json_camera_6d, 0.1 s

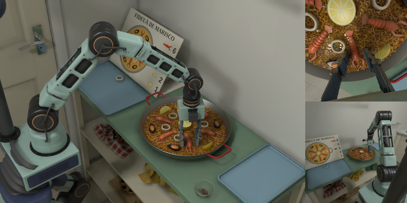R 146 156 1552, 2 84 55, 99 -7 8, 45. Base. Camera 1898, 0 -79 -61
{"arm": {"position": [0.146, 0.156, 1.552], "rotation": [-0.111, -0.544, 0.832, 0.994, -0.074, 0.084], "gripper": 0.045}, "base": [0.000, 0.000, 0.000]}

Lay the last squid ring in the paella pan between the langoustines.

{"arm": {"position": [0.145, 0.143, 1.544], "rotation": [-0.111, -0.544, 0.832, 0.994, -0.075, 0.083], "gripper": 0.045}, "base": [0.000, 0.000, 0.000]}
